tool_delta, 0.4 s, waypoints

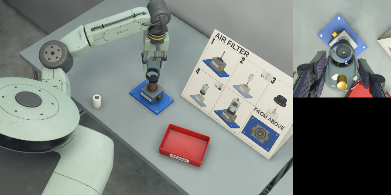R 102 1300 1211, 1 100 0, 100 0 8, 49. Base. Camera 2341, 5 78 63, 100 -6 0

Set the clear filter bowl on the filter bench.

R532438495501500536491 B500500500
